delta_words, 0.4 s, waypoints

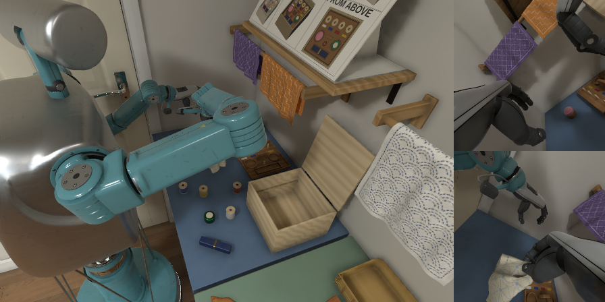R -59 604 793, 0 100 0, 8 0 100, 0, tips 16 46 121, 21 57 125, 4 54 123. L -99 614 970, 45 85 27, -73 53 -43, 52, tips 16 -13 124, 21 -80 125, 4 -81 126. Base. Camera 807, 1 67 75, 100 -2 0

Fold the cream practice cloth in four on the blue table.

R left 1 up 1 away 1t504528484i499477489m500492496 L right 0 close 1t500500500i500500500m500500500 B500500500
